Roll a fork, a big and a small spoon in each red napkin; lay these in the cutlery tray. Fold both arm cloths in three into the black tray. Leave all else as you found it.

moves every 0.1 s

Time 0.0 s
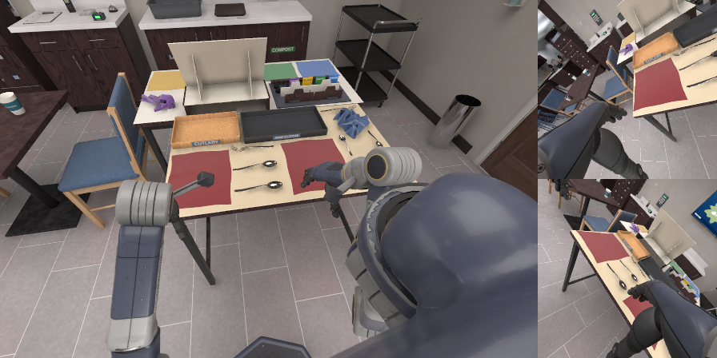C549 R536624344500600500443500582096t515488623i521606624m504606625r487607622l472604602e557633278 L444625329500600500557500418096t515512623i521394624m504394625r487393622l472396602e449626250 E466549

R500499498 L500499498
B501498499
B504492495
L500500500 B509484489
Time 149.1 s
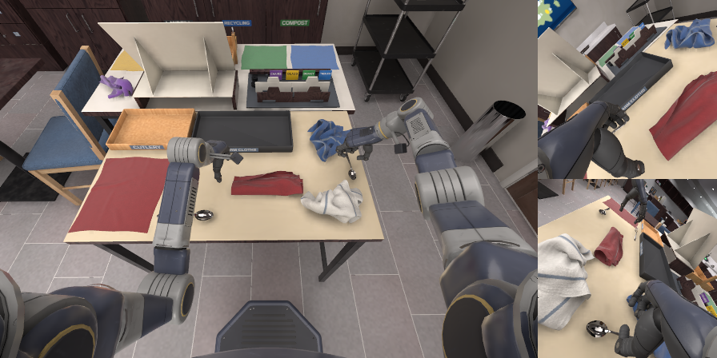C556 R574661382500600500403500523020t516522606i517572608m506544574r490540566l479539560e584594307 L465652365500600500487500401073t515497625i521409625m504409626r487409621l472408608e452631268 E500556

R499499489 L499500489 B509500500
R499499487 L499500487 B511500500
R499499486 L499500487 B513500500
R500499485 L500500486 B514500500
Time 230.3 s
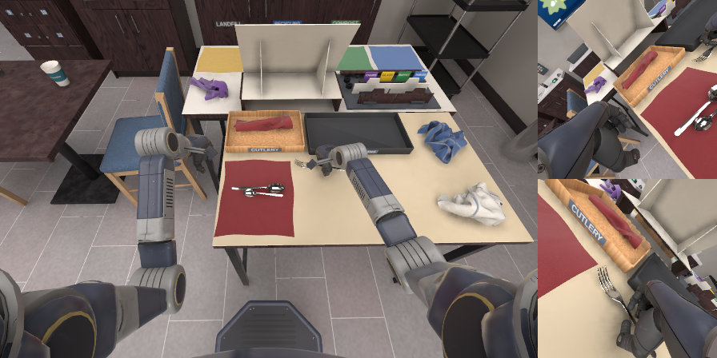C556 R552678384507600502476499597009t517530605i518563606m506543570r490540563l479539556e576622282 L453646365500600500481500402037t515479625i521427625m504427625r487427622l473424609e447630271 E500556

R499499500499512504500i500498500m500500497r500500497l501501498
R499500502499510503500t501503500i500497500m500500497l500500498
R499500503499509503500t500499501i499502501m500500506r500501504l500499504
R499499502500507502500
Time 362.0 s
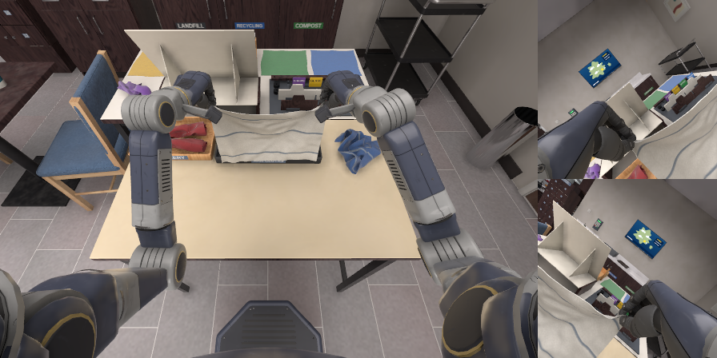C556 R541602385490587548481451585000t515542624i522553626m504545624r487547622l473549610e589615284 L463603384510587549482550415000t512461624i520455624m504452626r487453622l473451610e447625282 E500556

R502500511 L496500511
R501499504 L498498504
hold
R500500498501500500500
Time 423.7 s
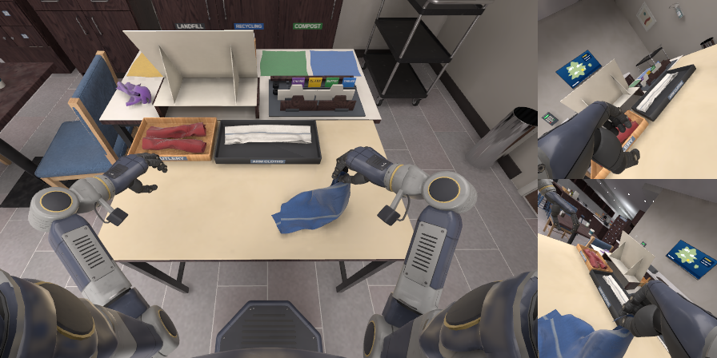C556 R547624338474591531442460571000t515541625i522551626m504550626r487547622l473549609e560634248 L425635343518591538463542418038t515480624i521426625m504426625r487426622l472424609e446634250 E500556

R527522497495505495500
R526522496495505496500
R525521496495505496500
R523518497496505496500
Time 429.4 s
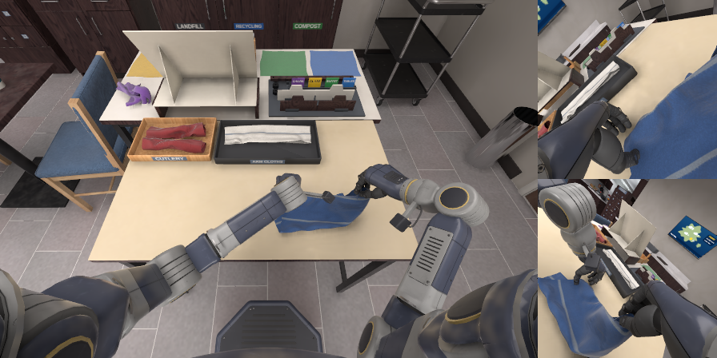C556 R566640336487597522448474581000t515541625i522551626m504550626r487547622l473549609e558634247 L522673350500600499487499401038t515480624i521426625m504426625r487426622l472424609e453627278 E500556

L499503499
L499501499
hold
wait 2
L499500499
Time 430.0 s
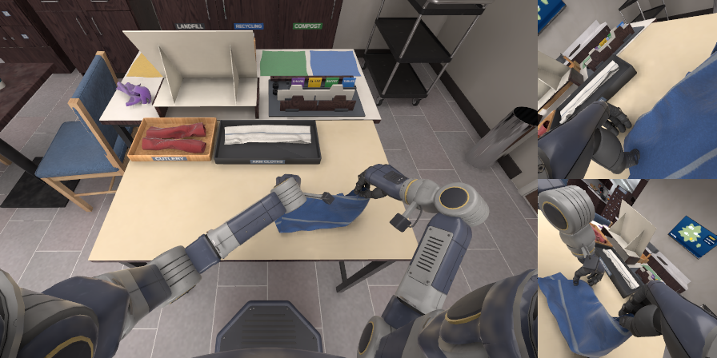C556 R566640336487597522448474581000t515541625i522551626m504550626r487547622l473549609e558634247 L522674350500600499487499401038t515480624i521426625m504426625r487426622l472424609e453627278 E500556

L499501499
L499503499
L500503499
L500503499
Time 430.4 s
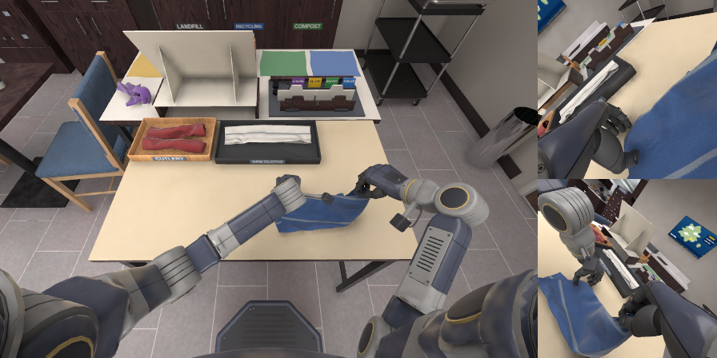C556 R566640336487597522448474581000t515541625i522551626m504550626r487547622l473549609e558634247 L522675350500600499487499401038t514480624i521426625m504426625r487426622l472424609e453627278 E500556

L499504499
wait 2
L499504498t501496500i500504500m500505500r500506500l500505500
L499503497
L498503496m500505500r500506500l500505500
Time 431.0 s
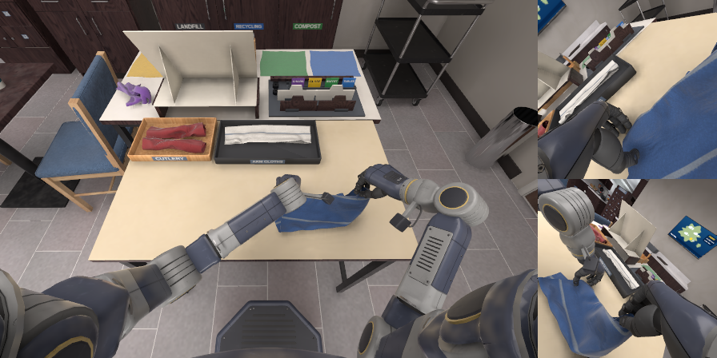C556 R566640336487597522448474581000t515541625i522551626m504550626r487547622l473549609e558634247 L522675350500600499487499401034t515478624i521429625m504430625r487430622l472428609e453627278 E500556

L498503496t500497500i500504500m500505500r500506500l500505500
L499503496t500497500i500504500m500505500r500506500l500506500
L499503496i500504500m500505500r500506500l500506500
L499503496t500497500i500504500m500505500r500506500l501506500
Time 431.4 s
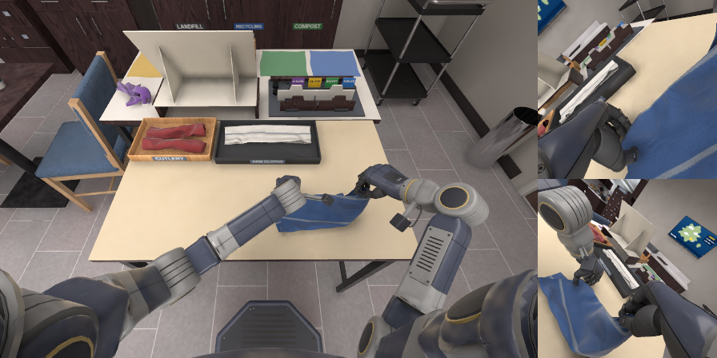C556 R566640336487597522448474581000t515541625i522551626m504550626r487547622l473549609e558634247 L522675349500600499487499401027t514475624i521432625m504435625r487437622l472433609e453628278 E500556

L498504496t501497500i500504500m500505500r500506500l501506500
Li500505500m500505500r500506500l500506500
L498504496499500501500t501496500i500505500m500505500r500506500l500506500
L499504495i500505500m500505500r500506500l500506500
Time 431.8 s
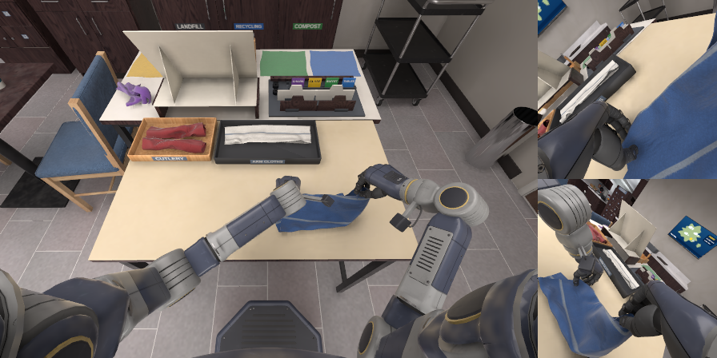C556 R566640336487597522448474581000t515541625i522551626m504550626r487547622l473549609e558634247 L521675349500600500487500401018t515472624i521436626m504442625r487445622l472442610e453628277 E500556

L499504495t500496501i500506500m500505500r500506499l500506500
L498504495t500496501i500506500m500505500r500506499l500506500
L498504495498500500500t500495500i500507499m500505500l500505500
L498505495t500494500i500507500m500505500
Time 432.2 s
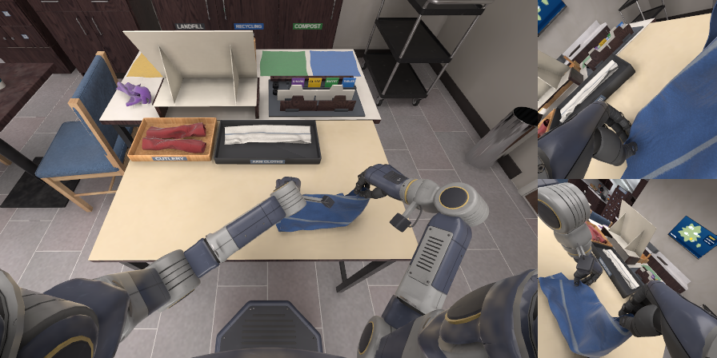C556 R566640336487597522448474581000t515541625i522551626m504550626r487547622l473549609e558634247 L521674348500600499486499401006t515467625i521442626m504449625r487452621l472449610e453628277 E500556

L498504496t500494500i500506500m500505500
L498504496499500501500t500494500i500506500
Lt500492499i500508498
L498505496t500495499i500505499
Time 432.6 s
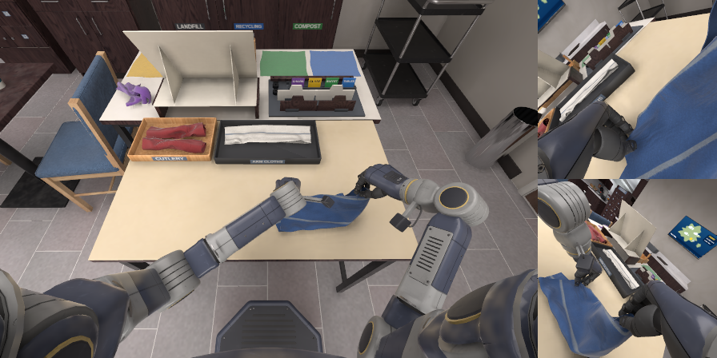C556 R566640336487597522448474581000t515541625i522551626m504550626r487547622l473549609e558634247 L521674347500600498487498401000t515464625i522446627m504452626r487453621l472451610e453628276 E500556

Lt501489497i499507498m500504498
Lt501484494i498510496m501506497
Lt502481493i498512496
hold
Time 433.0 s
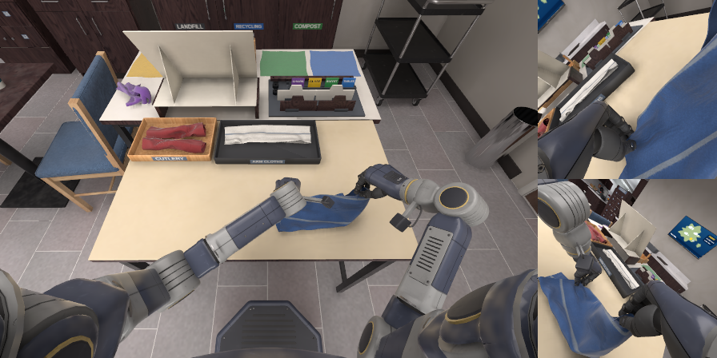C556 R566640336487597522448474581000t515541625i522551626m504550626r487547622l473549609e558634247 L521674347500600498487498401000t515464625i521448626m504451626r487453621l472451610e453628276 E500556

L499504497
Li500510496
Lt502480493i500511496m500507497
R499499499 L498499497t502478492
R499498500 L496494497501500500500
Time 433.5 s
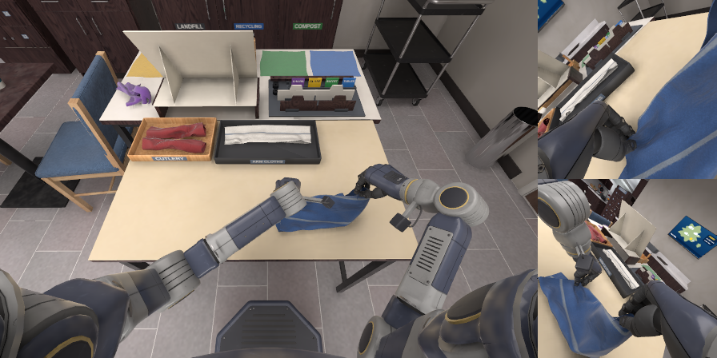C556 R566640336487597522448474581000t515541625i522551626m504550626r487547622l473549609e558634247 L521674346499600498487498401000t515464625i522449626m503451626r487453621l472451610e453628276 E500556

R499496501501501501500 L494487499m501507496
R498494502501502501500 L493481499
R497493502501502501500 L491478499501499499500
R496492502501502500500 L488477499502500500500
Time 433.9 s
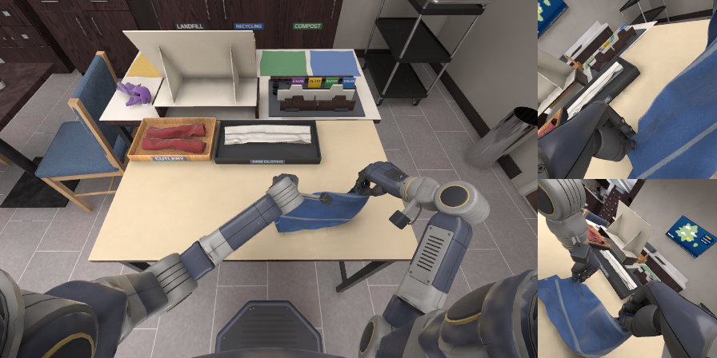C556 R565638337486596523450473582000t515541625i522551626m504550626r487547622l473549609e558634247 L518667346500600500487500401000t515464625i522449626m503451626r487453621l472451610e451629274 E500556

R494489503501503501500 L485476499503500500500
R492486505502504501500 L482474500504500499500
R489483506503505501500 L478472500506501499500
R487481506503505501500 L475471500507501499500
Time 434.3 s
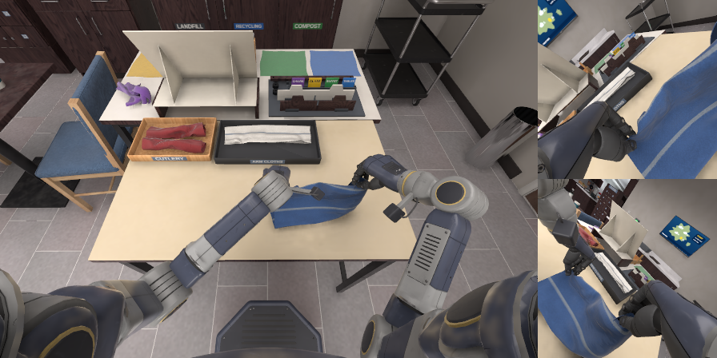C556 R562632340486595527455470584000t515541625i522551626m504550626r487547622l473549609e559634247 L511656347501600506486506401000t515464625i522449626m503451626r487453621l472451610e448630269 E500556

R486480506503505501500 L474471500507501499500
R486480506503505502500 L474471501507501499500
R487480506503505502500e509500503 L475472501507501499500
R487480506503506501500 L475472501507501499500
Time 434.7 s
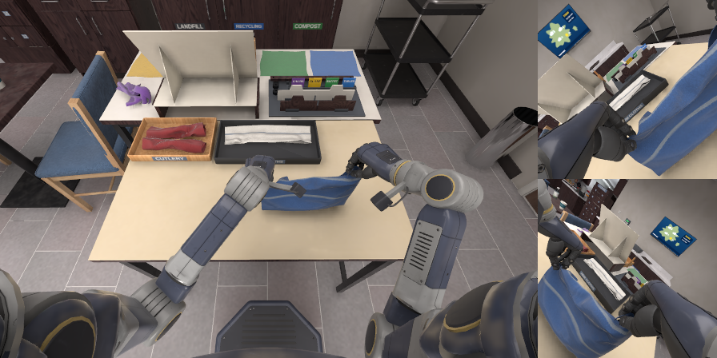C556 R557624343486594531461466586000t515541625i522551626m504550626r487547622l473549609e562634249 L501645348503599515485516402000t515464625i522449626m503451626r487453621l472451610e446632262 E500556

R487480506503506501500 L474471500508501499500
R485480505503504501500 L474471500508501499500
R485480505504504501500 L474473500507501499500
R485480505504504501500 L474473500507501499500
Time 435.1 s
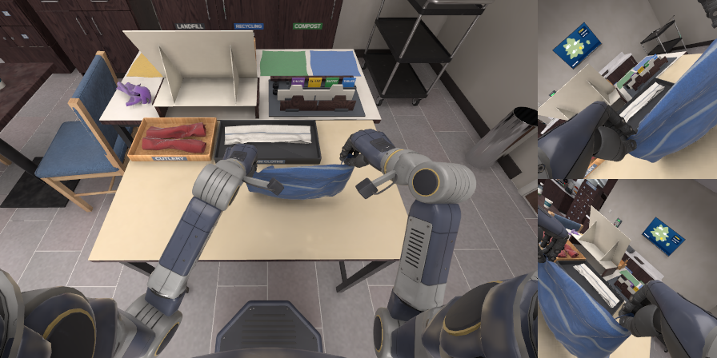C556 R551615346487592537469461587000t515541625i522551626m504550626r487547622l473549609e566633252 L489631349505596528484528405000t515464625i522449626m503451626r487453621l472451610e446633256 E500556

R484481505503504501500 L473472500507501499500
R484481505503504501500 L473472501507501499500
R485481505503504501500 L473473501507501499500
R485481504503504501500 L473473500507501499500
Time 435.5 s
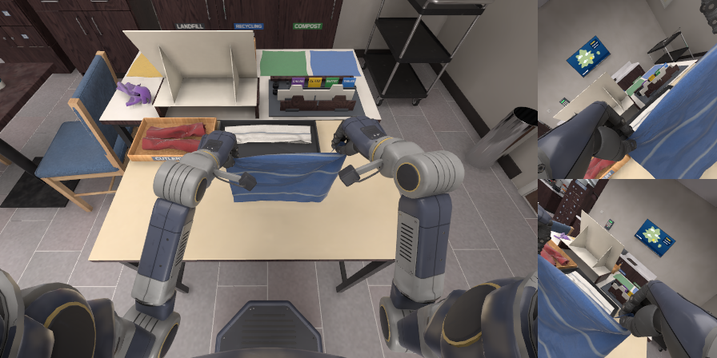C556 R544606349488590542475457587000t515541625i522551626m504550626r487547622l473549609e570632259 L477619350507592538483538409000t515463625i522449626m503451626r487453621l472451610e446633254 E500556

R486482504503504501500 L474475500506501499500
R487483504503504501500 L476477500506501499500
R491487503502503500500 L482482500504500499500
R494492501 L488488500503500499500
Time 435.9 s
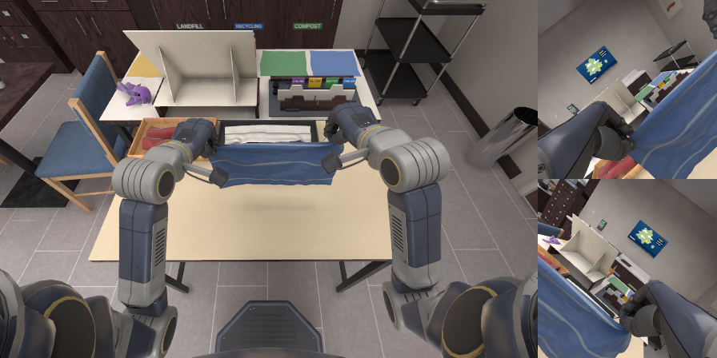C556 R538600351489588546481453586000t515541625i522551626m504550626r487547622l473549609e573629267 L468609350509589545483546413000t515463625i522449626m503451626r487453621l472451610e445633255 E500556

R498496500501501500500 L494494499
hold
hold
hold
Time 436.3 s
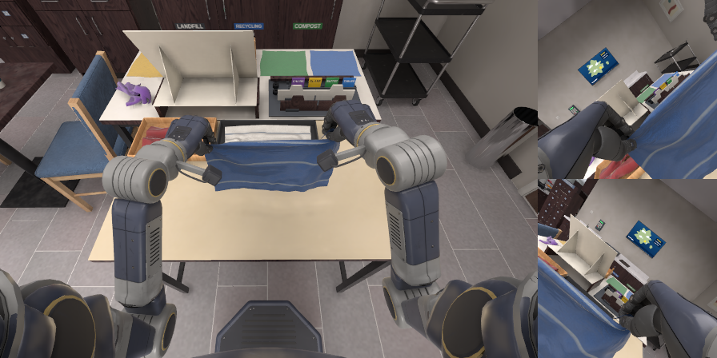C556 R537598352490588546482452586000t515541625i522551626m504550626r487547622l473549609e573629268 L466607350510588546482547414000t515463625i522449626m503451626r487453621l472451610e444633255 E500556

hold
hold
hold
hold
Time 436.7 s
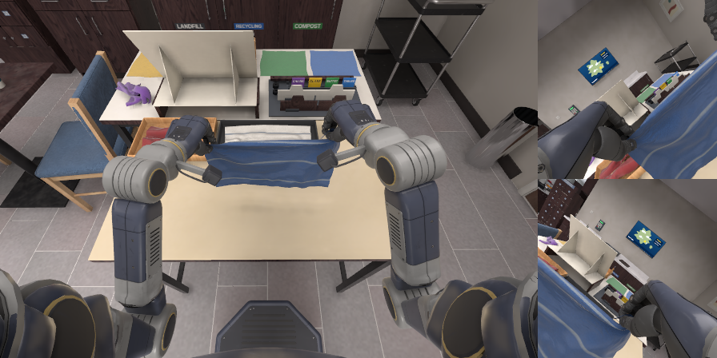C556 R537598352490588547482452586000t515541625i522551626m504550626r487547622l473549609e573629268 L466607350510588546482547414000t515463625i522449626m503451626r487453621l472451610e445633255 E500556

hold
hold
hold
hold
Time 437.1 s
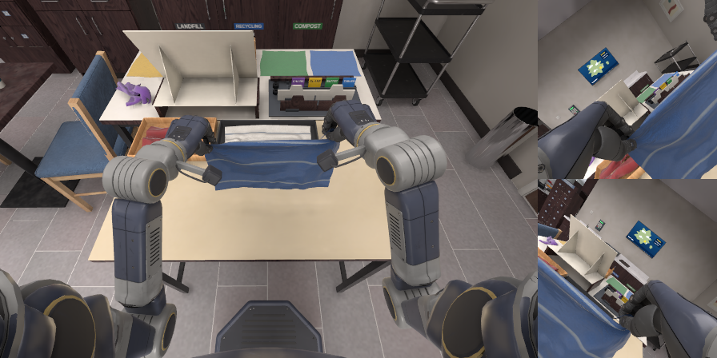C556 R537598352490588547482452586000t515541625i522551626m504550626r487547622l473549609e573629268 L466607350510588546483547414000t515463625i522449626m503451626r487453621l472451610e444633255 E500556

hold
hold
hold
hold
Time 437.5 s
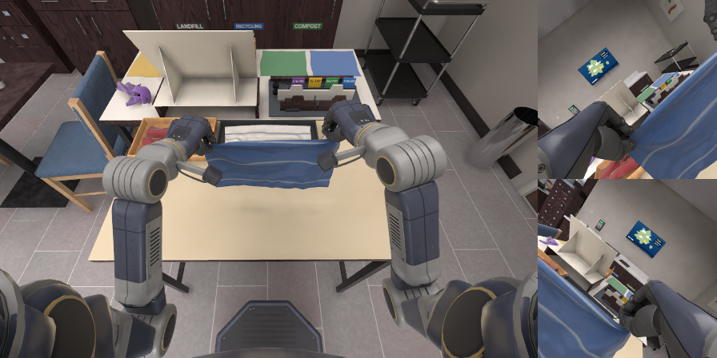C556 R537598352490588547482452586000t515541625i522551626m504550626r487547622l473549609e573629268 L466607350510588546483547414000t515463625i522449626m503451626r487453621l472451610e444633255 E500556

hold
hold
B493500500
B480501500
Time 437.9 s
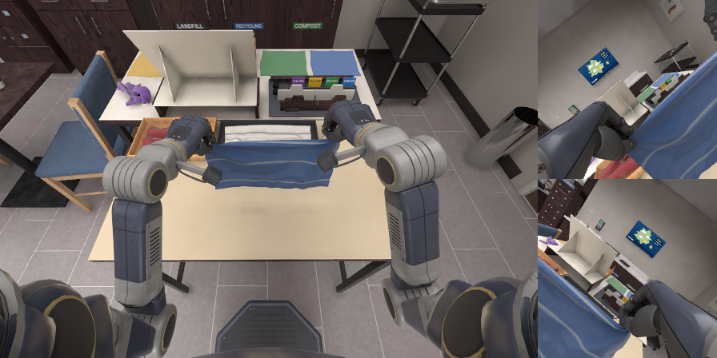C556 R537599351490588546482453586000t515541625i522551626m504550626r487547622l473549609e573629267 L466607350510588546483547413000t515463625i522449626m503451626r487453621l472451610e445633254 E500556

B465501500
R501497491 B456502500
B457502501
B467501501
